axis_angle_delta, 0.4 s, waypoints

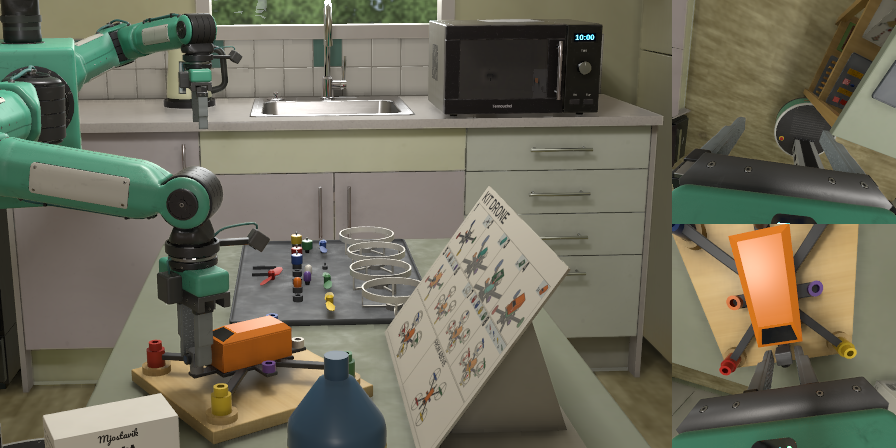R 279 -782 864, -1 0 -100, 37 -93 0, 30. L 417 276 1024, 0 0 -100, 0 -100 0, 110. Base. Camera 157 -2013 1341, 24 94 -24, 97 -25 -1

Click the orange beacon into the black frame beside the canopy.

right position: 0.4 0.6 4.0; rotation: 0.23 -0.27 0.93 0.8
left position: 0.0 0.0 0.0; rotation: -1.00 0.09 0.03 0.1
base: 0.0 0.0 0.0
